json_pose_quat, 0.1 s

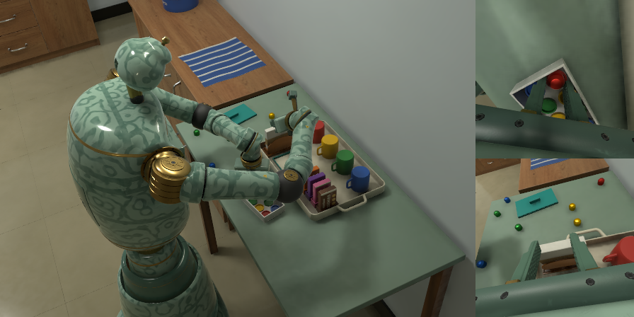R 552 59 948, 1 83 -56, 100 -1 0, 45. L 378 -72 821, 0 0 -100, 83 -56 0, 27. Base. Camera -92 -1236 2110, 25 69 -67, 90 -42 -10
{"right": {"position": [0.552, 0.059, 0.948], "rotation": [0.329, -0.629, -0.622, -0.332], "gripper": 0.045}, "left": {"position": [0.378, -0.072, 0.821], "rotation": [0.000, -0.883, -0.469, 0.001], "gripper": 0.027}, "base": [0.000, 0.000, 0.000]}

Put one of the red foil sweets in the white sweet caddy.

{"right": {"position": [0.553, 0.059, 0.949], "gripper": 0.039}, "left": {"position": [0.377, -0.072, 0.821], "rotation": [0.000, -0.883, -0.469, 0.002]}}
